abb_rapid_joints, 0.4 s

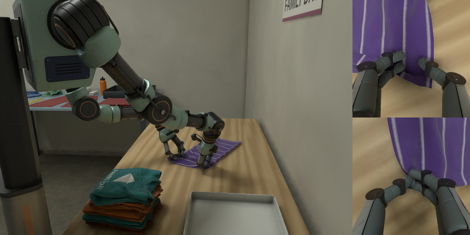R joints 34 -11 38 14 -66 -22, 582 -41 22, 8 38 -92, 92 33 22, 0, tips 0 -5 143, 12 5 145, -12 7 145. L joints 11 -6 72 19 -66 13, 541 97 26, 29 -39 -87, -93 -34 -15, 23, tips 0 21 146, 12 -19 147, -12 -19 147. Torso joints 856. Base. Camera -111 -921 565, 52 81 -28, 84 -54 -3
T_ROB_R: MoveAbsJ [34.3,-10.7,37.5,13.9,-65.7,-21.6], vmax, fine, tool0;
T_ROB_R: g_MoveTo 0.0;
T_ROB_R: Set_thumb [0.0,-5.1,143.0];
T_ROB_R: Set_index [11.5,4.9,145.1];
T_ROB_R: Set_middle [-11.5,6.6,145.4];
T_ROB_L: MoveAbsJ [11.3,-6.3,71.8,18.5,-66.2,13.1], vmax, fine, tool0;
T_ROB_L: g_MoveTo 22.6;
T_ROB_L: Set_thumb [0.0,20.7,145.9];
T_ROB_L: Set_index [11.5,-19.0,146.5];
T_ROB_L: Set_middle [-11.5,-18.9,146.7];
Set_torso [856.3];
Set_base [0.0,0.0,0.0];

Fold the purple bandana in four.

T_ROB_R: MoveAbsJ [34.4,-10.6,37.3,14.0,-65.6,-21.6], vmax, fine, tool0;
T_ROB_R: Set_thumb [0.0,1.9,141.0];
T_ROB_R: Set_index [11.5,-0.7,143.3];
T_ROB_R: Set_middle [-11.5,-1.0,142.7];
T_ROB_L: MoveAbsJ [12.4,-5.9,70.0,19.2,-66.8,13.5], vmax, fine, tool0;
T_ROB_L: g_MoveTo 35.4;
T_ROB_L: Set_thumb [0.0,26.7,145.8];
T_ROB_L: Set_index [11.5,-26.2,146.4];
T_ROB_L: Set_middle [-11.5,-26.1,146.7];
Set_base [0.0,0.1,0.0];
